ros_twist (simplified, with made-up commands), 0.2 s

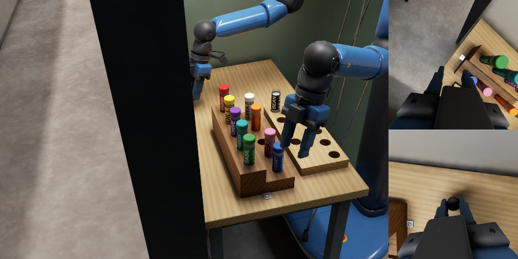R 586 -121 53, 27 7 -96, 27 -96 0, 29. L 444 392 172, 27 13 -96, 43 -90 0, 44. Base. Camera 808 1117 832, -14 -79 -60, -97 23 -8

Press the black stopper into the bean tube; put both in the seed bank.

right_twist: {linear: {x: -0.148, y: 0.097, z: 0.079}, angular: {x: 0.00, y: 0.00, z: 0.00}}
right_gripper: {position: 0.020}
left_twist: {linear: {x: 0.000, y: 0.000, z: 0.000}, angular: {x: 0.00, y: 0.00, z: 0.00}}
left_gripper: {position: 0.044}
cmd_vel: {linear: {x: 0.000, y: 0.000}, angular: {z: 0.00}}
